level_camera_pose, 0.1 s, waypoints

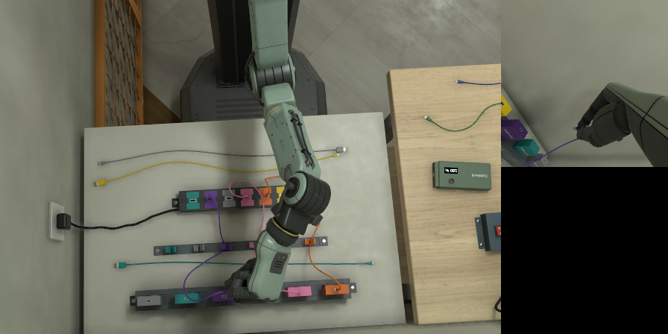R -31 1151 -20, -71 66 -23, 9 -24 -97, 0, tips 17 47 149, 23 64 151, 8 55 76, -14 52 67. Base. Camera 2269, 0 98 20, 100 0 0
R492788245429566477509476403000t500500500i500500500m500500500r500500500 B500500500

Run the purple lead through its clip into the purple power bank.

R490803242415550482504473404000t505526490i504474488m500499501 B501500500
